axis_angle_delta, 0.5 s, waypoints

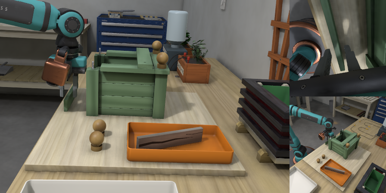R 413 176 63, -1 0 -100, 100 -6 -1, 30. Camera 542 -795 396, 12 94 -33, 99 -10 6

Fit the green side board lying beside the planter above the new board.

position: 0.0 0.0 -1.4; rotation: -0.64 -0.77 0.05 0.6
